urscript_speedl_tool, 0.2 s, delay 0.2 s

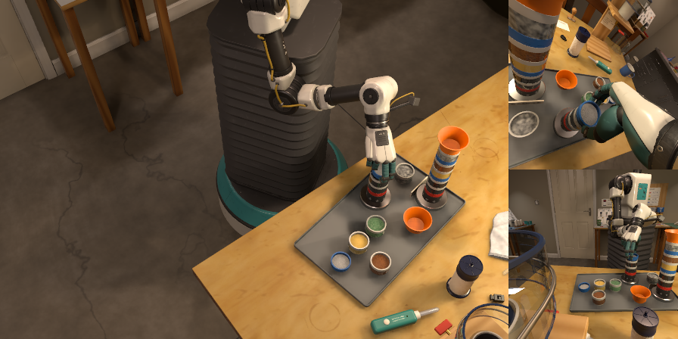R 307 1363 963, 0 100 0, 14 0 -99, 50, tips 15 15 124, 24 80 125, 6 80 125, -10 42 56, -22 42 51. Base. Camera 2257, -3 82 58, 100 3 0

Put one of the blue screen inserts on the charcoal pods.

speedl(in_tool([-0.012, 0.000, 0.008, 0.00, 0.00, 0.00]), a=5)
rq_move(162)
set_thumb([0.000, 0.000, 0.000])
set_index([0.000, 0.000, 0.000])
set_middle([0.000, 0.000, 0.000])
set_ring([0.000, 0.000, 0.000])
set_little([0.000, 0.000, 0.000])
set_base([0.000, 0.000, 0.00])
